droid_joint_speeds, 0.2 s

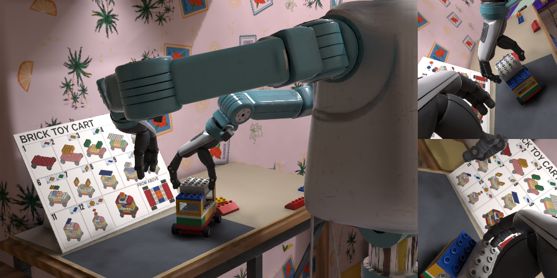R joints 60 -1 -79 82 24 -72 55, 466 120 132, 0 0 -100, 90 45 0, 73, tips 15 2 124, 23 90 125, 6 90 125. L joints 76 68 -82 103 101 -50 -33, 460 280 208, 0 0 -100, -50 86 0, 42, tips 15 -18 124, 24 -76 126, 6 -75 126. Torso joints 384. Base. Camera -529 1146 585, 66 -72 -23, -74 -67 -2

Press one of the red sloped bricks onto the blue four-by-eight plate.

[0.00, 0.00, 0.00, 0.00, 0.00, 0.00, 0.00, 0.23, 0.000, 0.011, -0.001, 0.000, -0.014, 0.001, 0.000, -0.012, 0.001, 0.00, 0.00, 0.00, 0.00, 0.00, 0.00, 0.00, 0.56, 0.000, 0.000, 0.000, 0.000, 0.000, 0.000, 0.000, 0.000, 0.000, 0.000, 0.000, 0.000, 0.00]
